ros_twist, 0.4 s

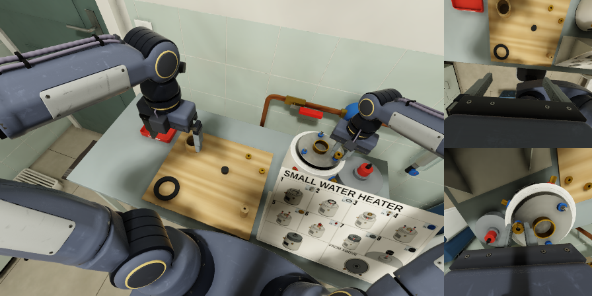R 532 -204 209, 0 0 -100, 26 97 0, 25. L 301 238 383, 0 0 -100, 0 -100 0, 110. Base. Head 20 56. Camera 40 24 811, 53 19 -83, 34 -94 0

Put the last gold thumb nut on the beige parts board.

right_twist: {linear: {x: 0.000, y: -0.001, z: 0.019}, angular: {x: 0.00, y: 0.00, z: 0.01}}
right_gripper: {position: 0.011}
left_twist: {linear: {x: 0.000, y: 0.000, z: 0.000}, angular: {x: 0.00, y: 0.00, z: 0.00}}
left_gripper: {position: 0.110}
cmd_vel: {linear: {x: 0.000, y: 0.000}, angular: {z: 0.000}}
head: {pan: 0.00, tilt: 0.00}
